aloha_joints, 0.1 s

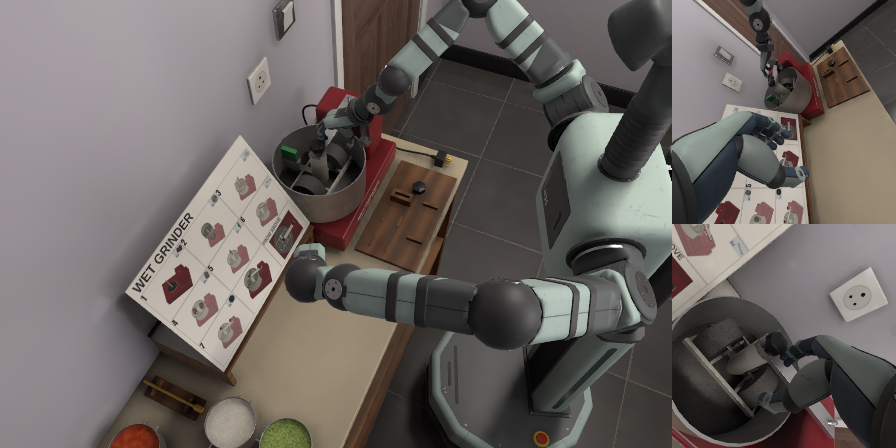R joints 133 28 24 105 38 13 -7, 569 -281 1042, 3 -4 -100, 96 -29 4, 51, tips 12 8 104, 17 74 105, 5 71 105, -8 34 55. L joints 133 26 27 80 0 -52 -81, 563 147 1147, 1 0 -100, -17 99 0, 45, tips 12 -11 104, 18 -68 106, 3 -68 105, -10 -69 102. Torso joints 821. Base. Camera 450 641 2085, 8 -55 -83, -100 -9 -4
[2.329, 0.453, 0.470, 1.398, 0.000, -0.916, -1.413, 0.56, 0.012, -0.011, 0.104, 0.018, -0.068, 0.106, 0.003, -0.068, 0.105, -0.010, -0.069, 0.102, 2.329, 0.487, 0.424, 1.840, 0.672, 0.230, -0.117, 0.64, 0.012, 0.008, 0.104, 0.017, 0.074, 0.105, 0.005, 0.071, 0.105, -0.008, 0.034, 0.055, 0.821, 0.000, 0.000, 0.000]

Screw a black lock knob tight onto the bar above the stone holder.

[2.312, 0.450, 0.471, 1.375, -0.003, -0.927, -1.414, 0.56, 0.013, -0.011, 0.104, 0.018, -0.068, 0.105, 0.004, -0.068, 0.105, -0.010, -0.069, 0.102, 2.296, 0.422, 0.464, 1.825, 0.689, 0.219, -0.063, 0.57, 0.012, 0.007, 0.104, 0.019, 0.064, 0.105, 0.005, 0.072, 0.105, -0.008, 0.034, 0.056, 0.821, 0.000, 0.000, 0.000]
